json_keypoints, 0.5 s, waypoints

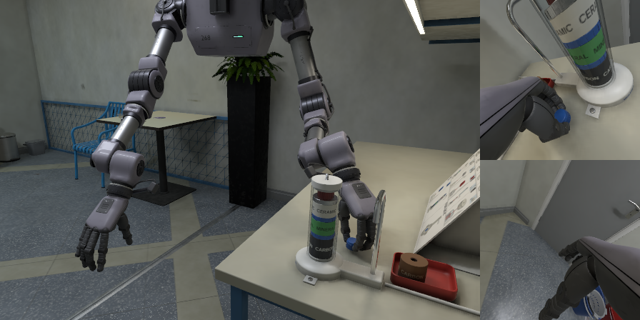R 617 -82 786, 0 0 -100, 100 0 0, 96, tips 15 -12 123, 26 105 124, 5 106 125, -16 106 122, -40 102 103. L 468 476 844, 0 0 -100, -77 -64 0, 22, tips 15 -29 124, 22 -66 125, 5 -66 126, -12 -41 57, -27 -39 53. Base. Camera 1162 443 1226, -91 -32 -28, -33 94 0
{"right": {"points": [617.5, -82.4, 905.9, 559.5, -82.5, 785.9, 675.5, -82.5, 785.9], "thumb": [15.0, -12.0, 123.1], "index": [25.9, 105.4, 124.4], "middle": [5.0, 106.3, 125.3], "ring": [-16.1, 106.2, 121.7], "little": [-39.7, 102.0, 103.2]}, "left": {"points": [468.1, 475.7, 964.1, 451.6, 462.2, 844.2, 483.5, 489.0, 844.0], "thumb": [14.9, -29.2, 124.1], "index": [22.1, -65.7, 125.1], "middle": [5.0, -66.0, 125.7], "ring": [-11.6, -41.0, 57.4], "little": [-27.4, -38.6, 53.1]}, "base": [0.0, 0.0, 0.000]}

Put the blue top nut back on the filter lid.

{"right": {"points": [617.5, -82.0, 906.0, 559.5, -82.1, 785.9, 675.5, -82.1, 786.0]}, "left": {"points": [474.7, 470.5, 1071.6, 464.7, 462.0, 951.6, 484.6, 479.2, 951.6], "thumb": [15.9, -44.2, 119.1], "index": [22.1, -58.7, 123.1], "middle": [5.0, -56.9, 121.4], "ring": [-11.6, -42.3, 55.9], "little": [-27.4, -39.6, 51.1]}, "base": [0.0, 0.1, 0.000]}
